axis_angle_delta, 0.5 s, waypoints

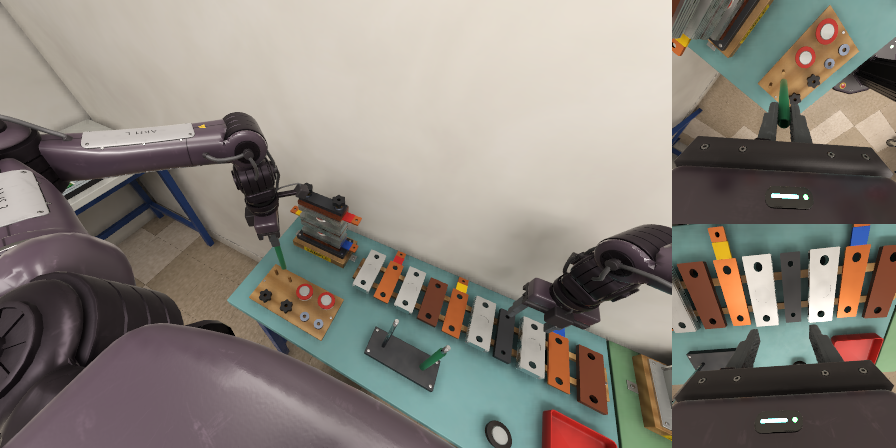R 517 -259 185, 0 0 -100, 0 -100 0, 65. L 385 361 253, 0 0 -100, -76 -64 0, 15. Base. Camera 123 39 778, 56 31 -77, 48 -88 0

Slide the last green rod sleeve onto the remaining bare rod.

right position: 0.0 -0.1 0.0
left position: -2.1 -17.1 10.4; rotation: -0.35 0.93 -0.13 0.3; gripper: 0.0
base: 0.0 0.0 0.0
